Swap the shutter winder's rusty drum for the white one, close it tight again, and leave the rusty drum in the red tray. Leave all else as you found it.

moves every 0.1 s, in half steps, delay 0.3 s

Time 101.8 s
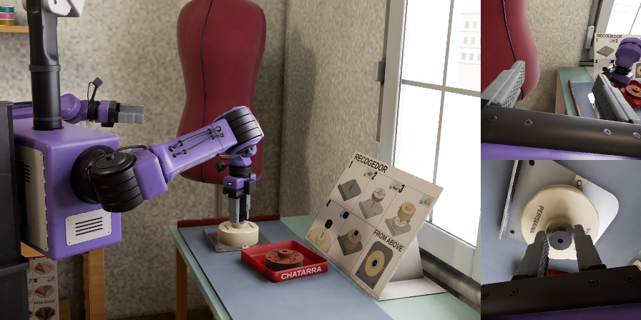C512 R502630651500600500555500584037e497551571 L428562704599507513512512401094e295566667

R500500500498352501500
R500500500498352501500
R500500500500358500500
R499500498500396500500
R499500498500438500500
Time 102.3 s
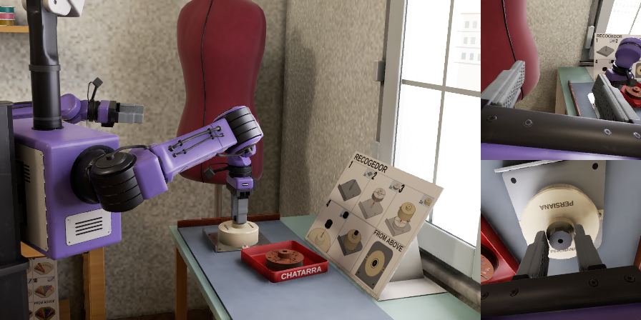C512 R502630651501600500461500592037e497551571 L428562704599507513512512401094e295566667

hold
R500500500500492500463
hold
hold
hold
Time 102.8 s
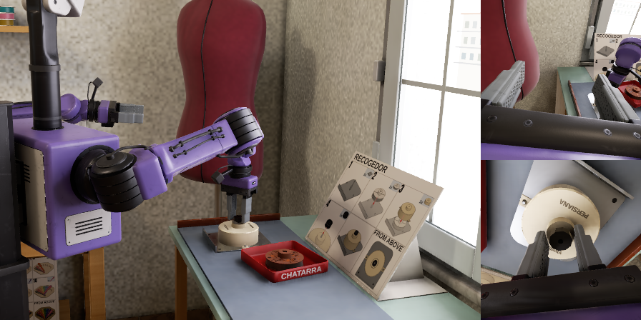C512 R502630651500600500418500557036e497551571 L428562704599507513512512401094e295566667

R500500500500508500500
R500500500500546500500
R500500500500592500500
R500500500500630500500
R500500500500648500500
R500500500500656500500e495494504
R500500500500658500500
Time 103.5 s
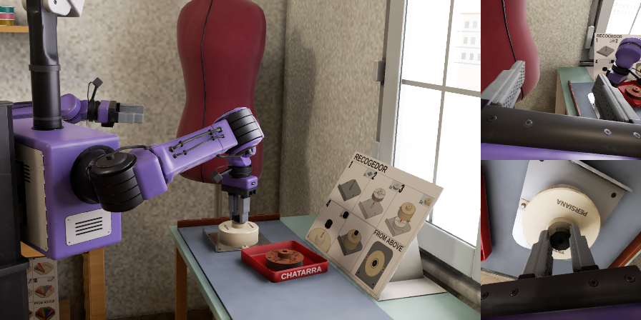C512 R502630651500600500429500570027e497551571 L428562704599507513512512401094e295566667

R500500500500658500500
R500500500500658500500
R500500500500658500500
R500500500502658499500
R500500500502658499500
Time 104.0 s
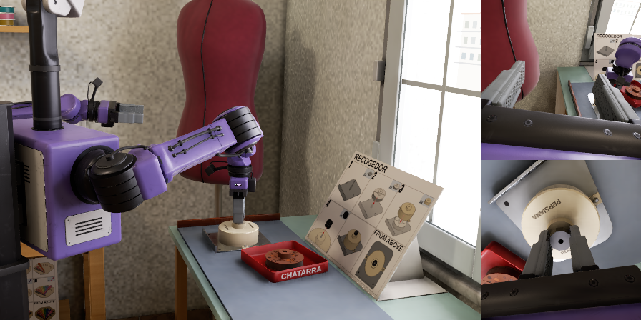C512 R502630651500600500521500598027e497550571 L428562704599507513512512401094e295567667

R500500500502658499500
R500500500502658499500e497492503
R500500500502658499500
R500500500500658500500
R500500500500658500500
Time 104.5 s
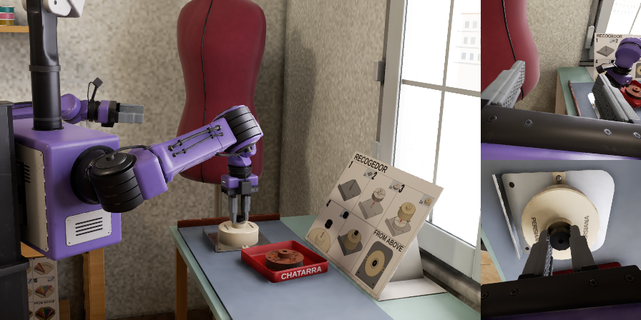C512 R502630651500600500595500531027e497550571 L428562704599507513512512401094e295567667

R500500500500658500500
R500500500500658500500
R500500500500660500500
R500500500500660500500
R500500500500658500500e493490504
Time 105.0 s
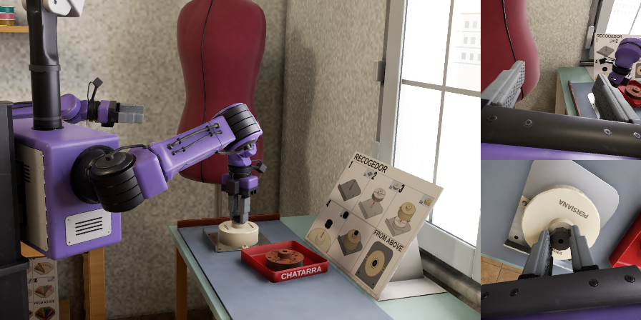C512 R502630651500600500574500433027e496549572 L428562704599507513512512401094e295566667

R500500500500658500500
R500500500500658500500
R500500500499658498500
R500500500499658498500
R500500500499658498500
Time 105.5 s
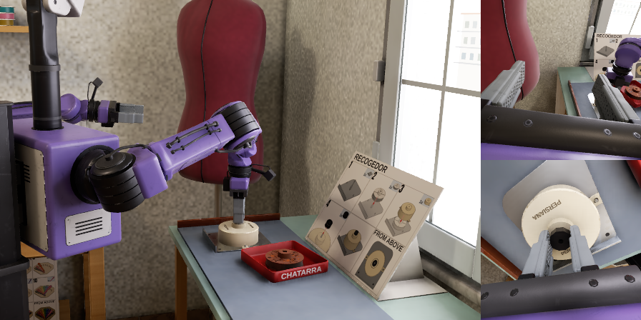C512 R502631651500600500479500402027e495548572 L428562703599507513512512401094e295566667

R500500500500658500500
R500500500500652500500
R500500500500612500500
R500500500500566500500
hold
